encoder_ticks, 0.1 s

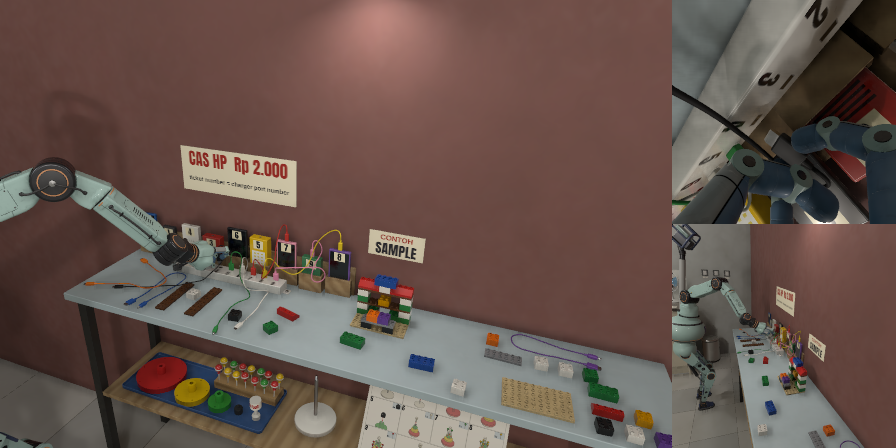R joints 56 59 76 108 39 -140, 513 -572 61, 82 -25 -51, 54 3 84, 25, tips 0 28 99, 15 6 131, -15 6 131. Torso joints 282. Base. Camera -866 -1158 829, 91 13 -39, 15 -99 4
2689,2716,2910,3281,2492,452,25,0,28,99,15,6,131,-15,6,131,282,0,0,2048

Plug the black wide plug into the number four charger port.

2689,2716,2910,3281,2492,452,10,0,28,100,6,6,126,-6,6,126,282,0,0,2048
